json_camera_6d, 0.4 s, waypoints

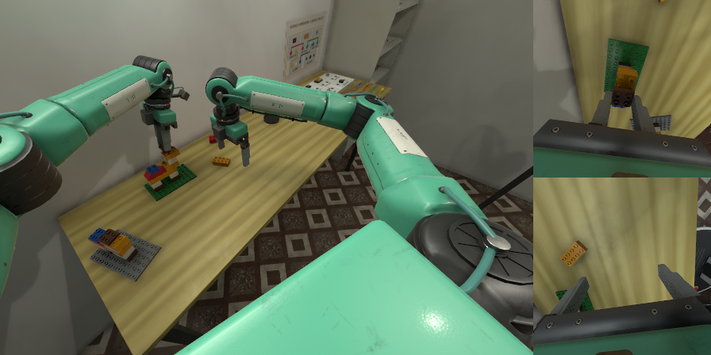R -107 -77 630, -1 68 74, 73 51 -46, 110. L -330 -108 637, -17 79 59, 73 50 -46, 31. Base. Camera 548, 0 -68 -74
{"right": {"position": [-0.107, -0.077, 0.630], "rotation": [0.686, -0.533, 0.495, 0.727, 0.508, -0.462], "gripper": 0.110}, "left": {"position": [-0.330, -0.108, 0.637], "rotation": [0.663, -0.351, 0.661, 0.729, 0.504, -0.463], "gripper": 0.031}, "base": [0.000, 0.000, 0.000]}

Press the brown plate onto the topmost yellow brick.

{"right": {"position": [-0.106, -0.077, 0.630], "rotation": [0.686, -0.532, 0.496, 0.727, 0.508, -0.462], "gripper": 0.110}, "left": {"position": [-0.331, -0.099, 0.645], "rotation": [0.663, -0.351, 0.661, 0.729, 0.504, -0.464], "gripper": 0.000}, "base": [0.000, 0.000, 0.000]}
